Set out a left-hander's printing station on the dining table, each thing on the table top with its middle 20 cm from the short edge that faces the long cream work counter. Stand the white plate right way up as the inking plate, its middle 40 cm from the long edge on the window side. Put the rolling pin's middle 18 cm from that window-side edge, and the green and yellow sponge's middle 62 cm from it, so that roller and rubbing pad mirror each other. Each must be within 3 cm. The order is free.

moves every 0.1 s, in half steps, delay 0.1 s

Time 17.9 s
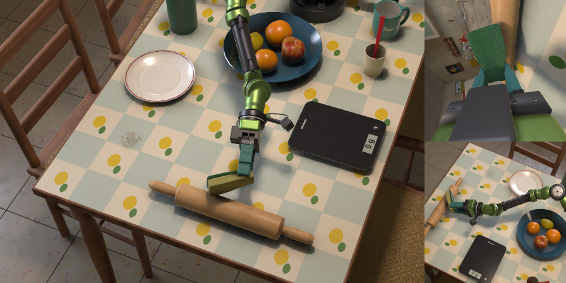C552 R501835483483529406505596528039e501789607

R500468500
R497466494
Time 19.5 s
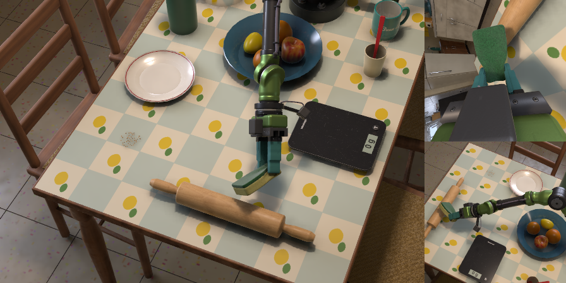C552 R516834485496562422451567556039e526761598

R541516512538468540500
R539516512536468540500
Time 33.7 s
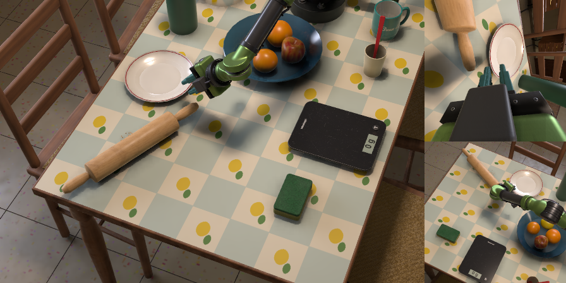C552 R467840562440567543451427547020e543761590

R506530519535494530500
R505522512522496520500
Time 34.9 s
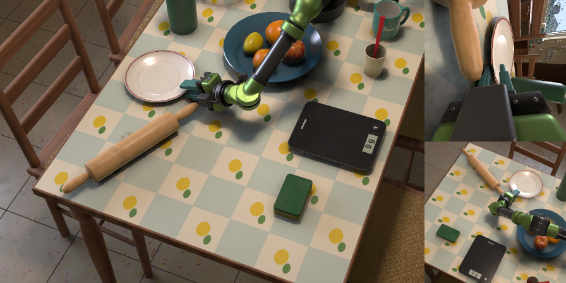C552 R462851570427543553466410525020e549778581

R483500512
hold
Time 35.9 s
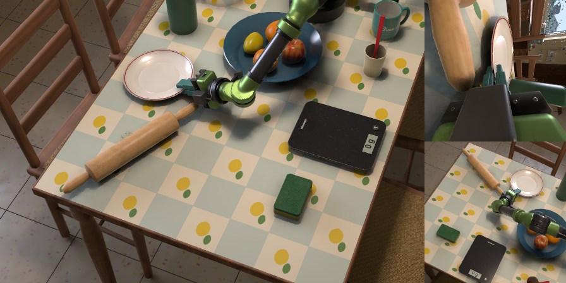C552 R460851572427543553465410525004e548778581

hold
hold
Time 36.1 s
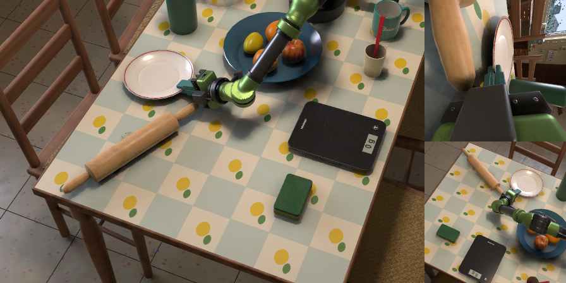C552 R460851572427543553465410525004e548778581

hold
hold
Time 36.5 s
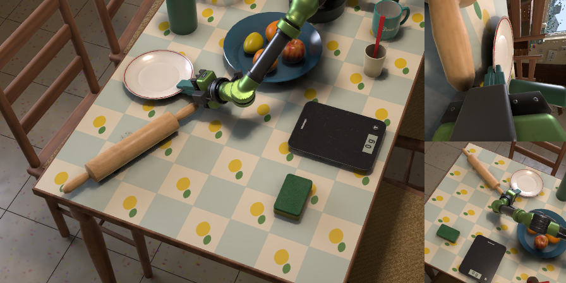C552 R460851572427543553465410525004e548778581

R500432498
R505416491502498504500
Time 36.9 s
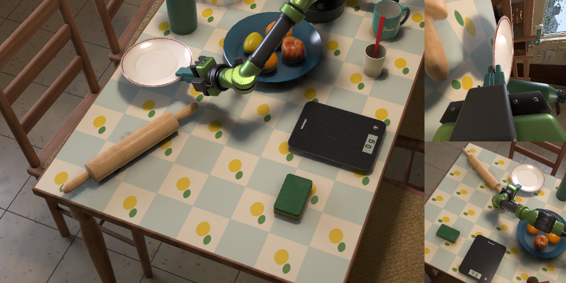C552 R461836570426543552465410525004e550769584

R546472417502476502500
R549490408500474502500
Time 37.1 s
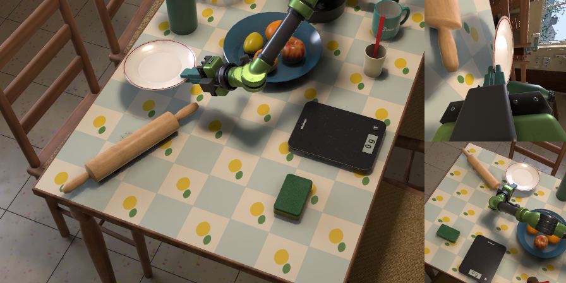C552 R465831561422543545463410521004e554766585

R550500406500472502500
R550500406500470502500
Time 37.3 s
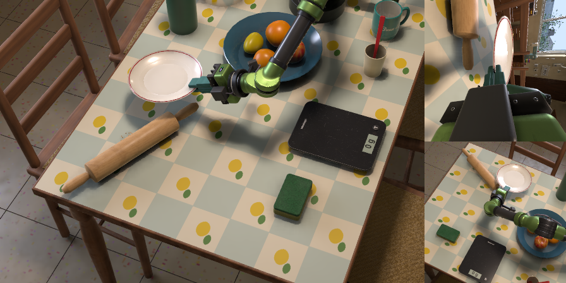C552 R471831551417543537461410518004e557767584

R552500406502470502500
R552498406502472502500
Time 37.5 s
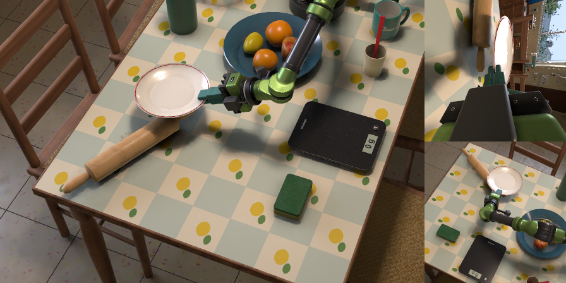C552 R476831541414543527459410513004e561768584

R552498406500472502500
R552498406500472502500
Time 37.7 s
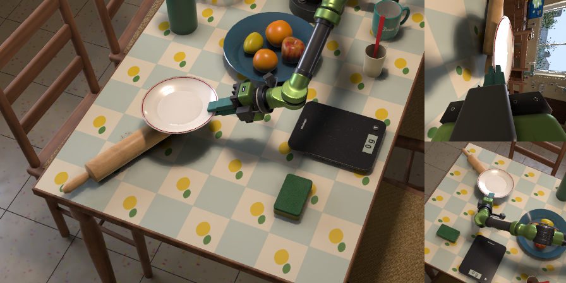C552 R482831530411543518458410508004e563771583

R552498406500472502500
R551502408500472502500
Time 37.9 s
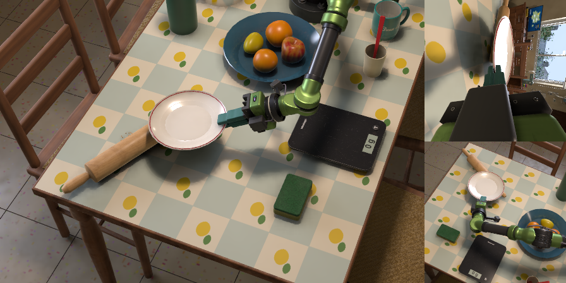C552 R488831520410543508457410503004e565773582

R548516419498474502500
R539530434498480502500
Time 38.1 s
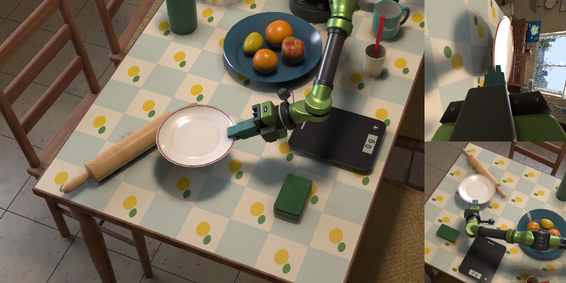C552 R494832510410543499457410499004e566777580

R525544455500486502500
R512552477
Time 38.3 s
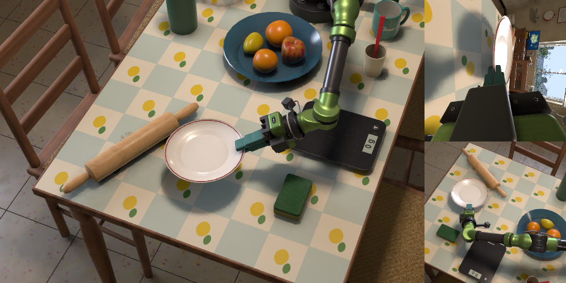C552 R498836503410543492457410496004e567782579

R503552492
R500550498
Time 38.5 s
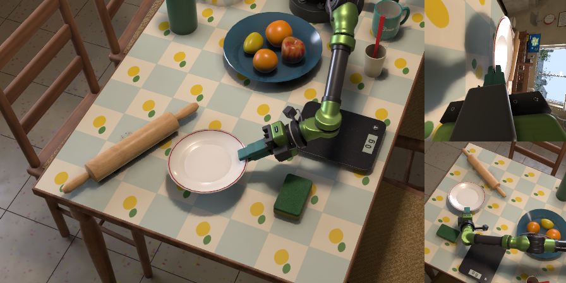C552 R499842501410543491457410495004e566788578

R500542500
R498534502
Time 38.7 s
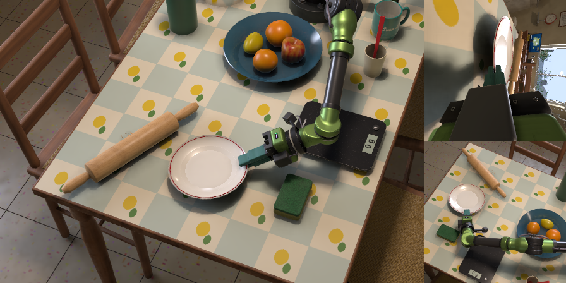C552 R499847501410543491457410495004e566792577

R498516500
R500504500
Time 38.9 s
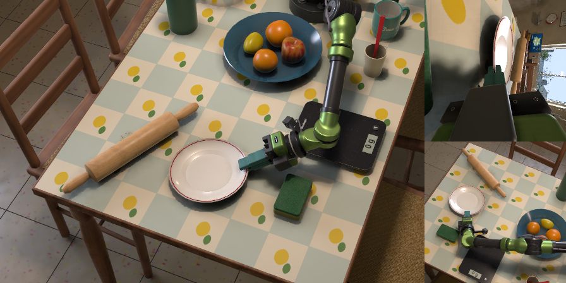C552 R499851502410543491457410495004e565795577

R500498500500498502500
hold
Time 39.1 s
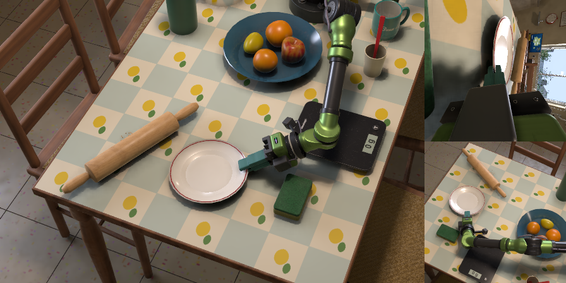C552 R499851501410543491457410495004e565796576

R500498500498500502500
hold
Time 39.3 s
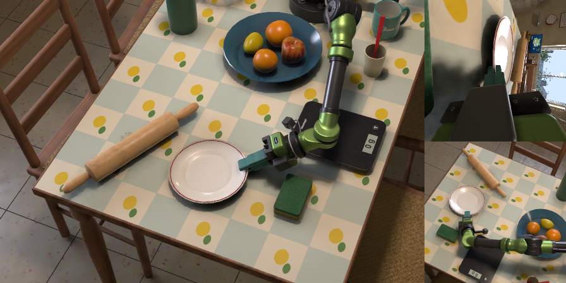C552 R499851501410543490457410495004e566795577

hold
R500500500500500502517
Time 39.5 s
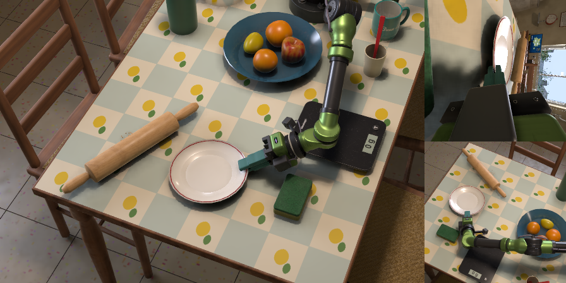C552 R499851501410543490458410496004e566795577

hold
hold
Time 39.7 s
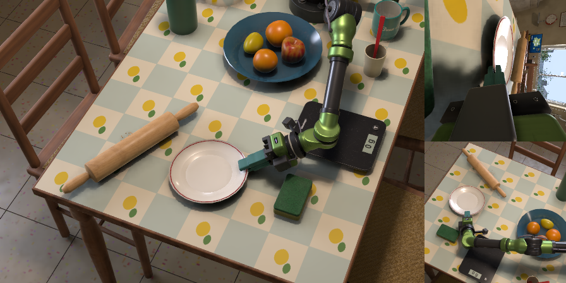C552 R499851501410543491458410496004e566795577

hold
hold
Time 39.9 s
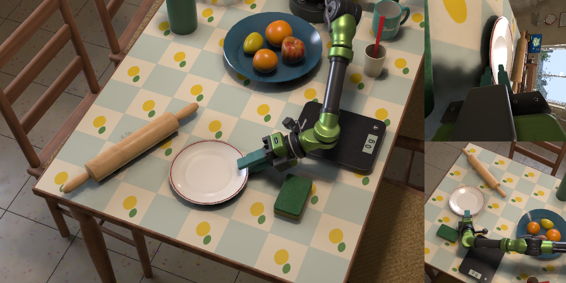C552 R499851501410542490458409496021e566795577

hold
R502500502
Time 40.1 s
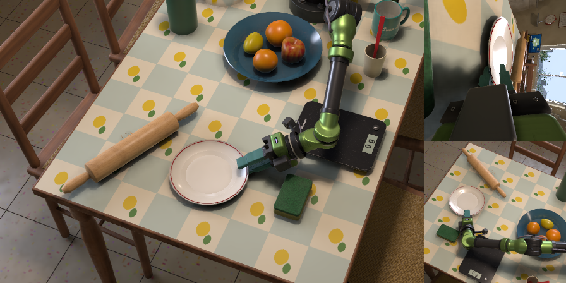C552 R499851501410542490458409496021e566795577

R518498502
R534492502
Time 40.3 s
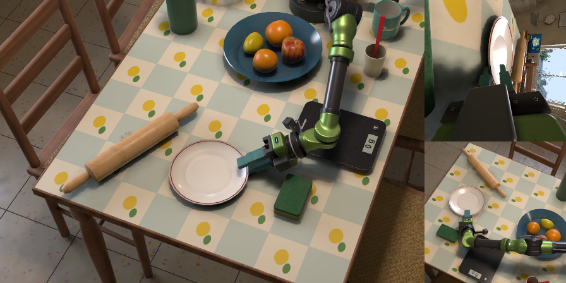C552 R499851502410542491458409496021e566795577

R545478505
R547460507500500500540
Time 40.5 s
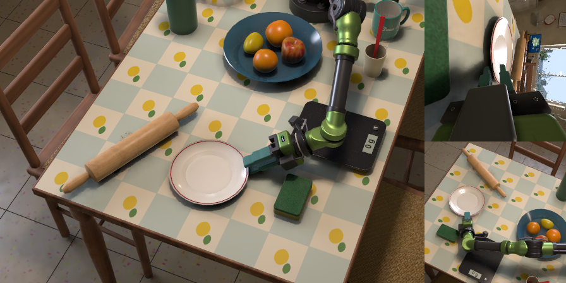C552 R504849502410542490458409496021e568794577

R541432510500500500540
R532412515500500500540
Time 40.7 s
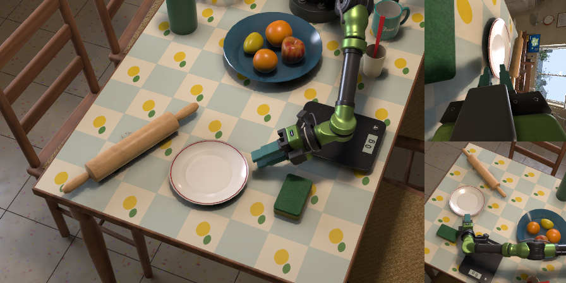C552 R509844503410542490458409496021e572790578

R522406522500500498540e515418527
R515414527502502500540
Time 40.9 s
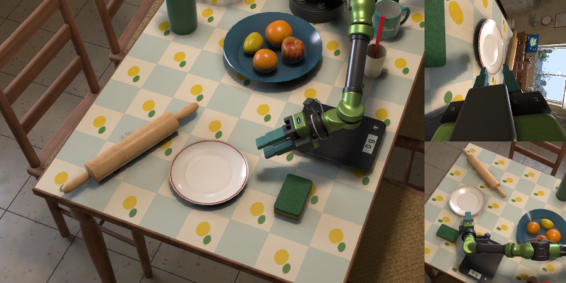C552 R512833505410542490458409496042e576781580

R510436523502502500540
R506460515500500500530
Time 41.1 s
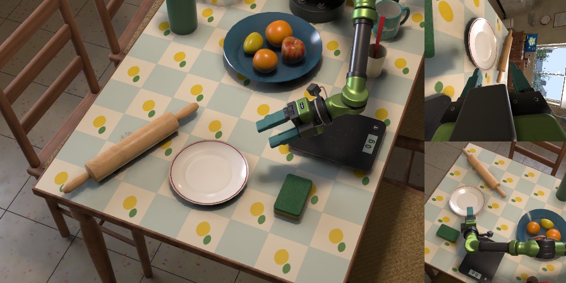C552 R513825507410542490458409495071e577772583

R503480508
hold
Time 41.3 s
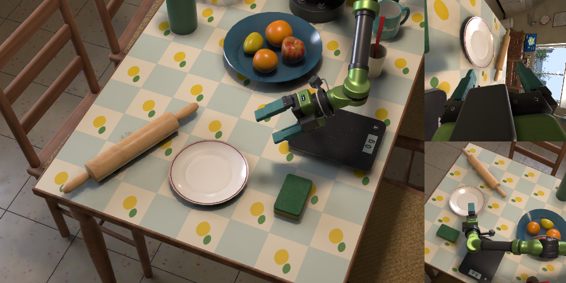C552 R514821509410542490458409495094e578768586

R500500500
hold
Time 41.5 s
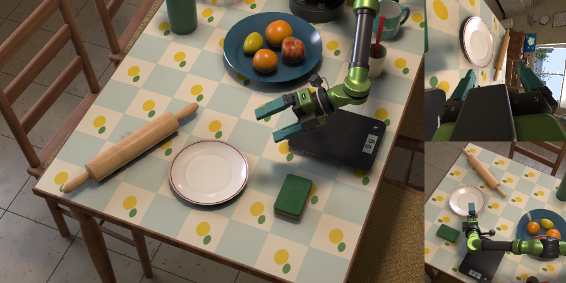C552 R514821509410542490458409495094e578768586

hold
hold
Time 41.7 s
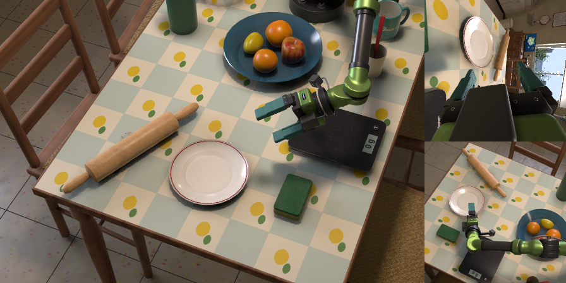C552 R514821509410542490458409495094e578768586

hold
hold
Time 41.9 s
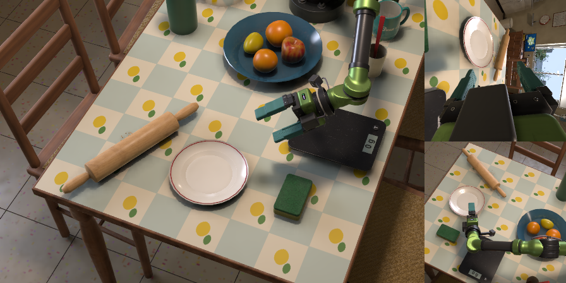C552 R514821509410542490458409495094e578768586

hold
hold
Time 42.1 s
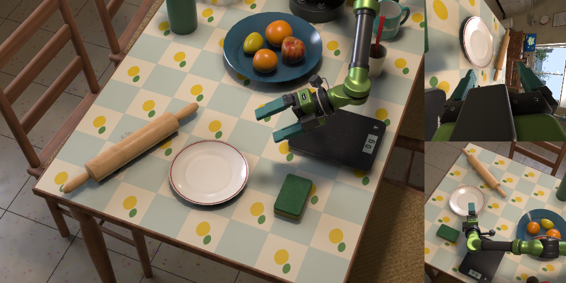C552 R514821509410542490458409495094e578768586

hold
hold
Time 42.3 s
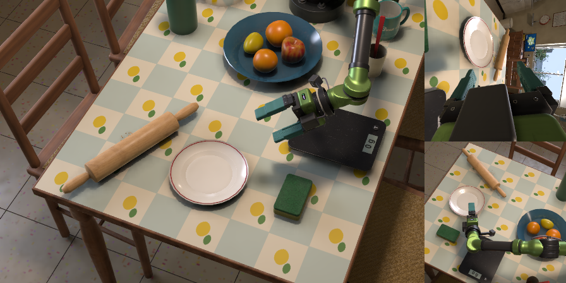C552 R514821509410542490458409495094e578768586

hold
hold
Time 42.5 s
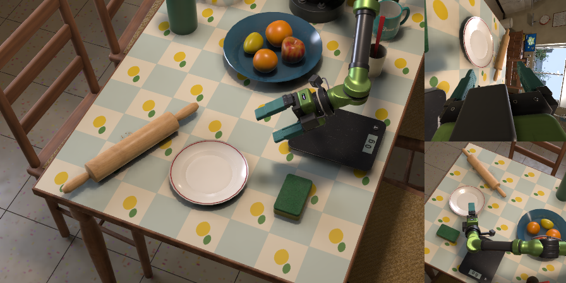C552 R514821509410542490458409495094e578768586

hold
hold
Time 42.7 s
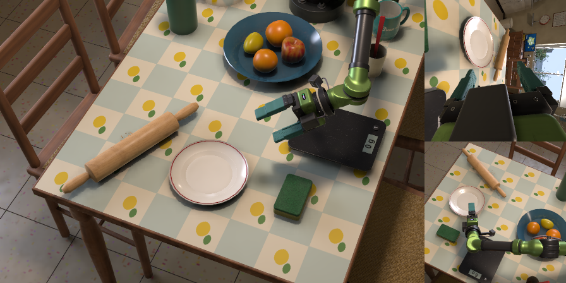C552 R514821509410542490458409495094e578768586

hold
hold
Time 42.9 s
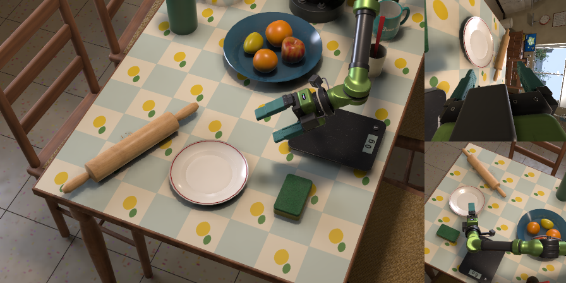C552 R514821509410542490458409495094e578768586

done
